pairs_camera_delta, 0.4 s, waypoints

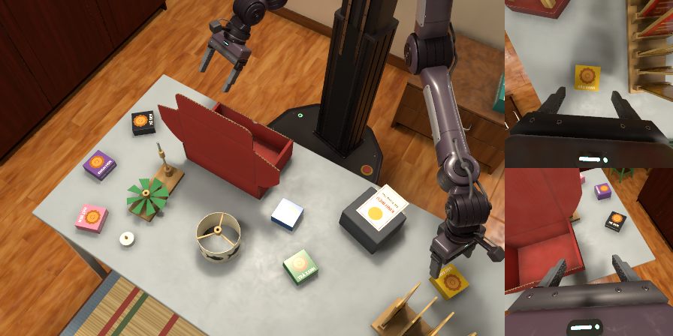R -104 -248 1355, -46 76 45, -68 -63 38, 88. L 460 220 1142, 14 66 74, -86 45 -24, 88. Base. Camera 1205, -2 -50 -87

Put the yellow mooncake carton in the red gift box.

R: position x=+0 y=+0 z=+0 | L: position x=+20 y=+58 z=+58 | base forward=+0 left=+0 turn_left=+0.0
